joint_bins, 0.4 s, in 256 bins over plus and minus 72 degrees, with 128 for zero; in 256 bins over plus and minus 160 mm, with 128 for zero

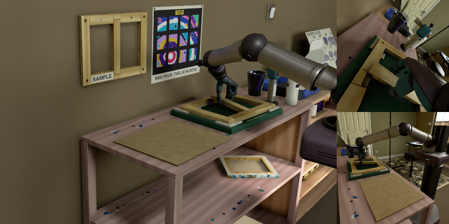R joints -2 72 -46 49 7 65 85, 668 -281 54, 0 -1 -100, -22 -97 1, 34, tips 15 18 125, 24 67 125, 6 67 126, -10 40 66, -22 39 60. Torso joints 773. Base. Camera -258 1336 584, 58 -75 -31, -78 -62 3

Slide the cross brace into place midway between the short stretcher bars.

127 128 128 129 128 127 128 41 129 147 123 127 121 125 128 120 124 128 128 126 129 129 126 128 128 128 128
